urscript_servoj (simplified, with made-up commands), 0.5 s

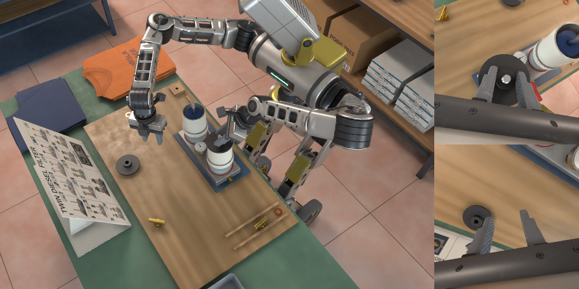R joints 108 37 -108 85 105 -85 14, 503 -196 157, -1 0 -100, -52 85 1, 43. L joints 134 26 -117 130 -95 40 62, 361 -17 213, 39 -44 -81, -75 -66 0, 31. Torso joints 344. Base. Camera 849 550 1262, -37 -43 -82, -74 67 -2
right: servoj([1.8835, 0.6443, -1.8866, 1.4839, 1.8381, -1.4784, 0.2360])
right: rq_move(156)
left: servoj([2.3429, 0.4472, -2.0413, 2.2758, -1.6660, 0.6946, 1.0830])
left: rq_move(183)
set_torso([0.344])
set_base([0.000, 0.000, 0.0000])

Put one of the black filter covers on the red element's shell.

right: servoj([1.6545, 0.4850, -1.8960, 0.9082, 1.8078, -1.3905, -0.1611])
left: servoj([2.3386, 0.4464, -2.0447, 2.2756, -1.6685, 0.6919, 1.0830])
left: rq_move(206)
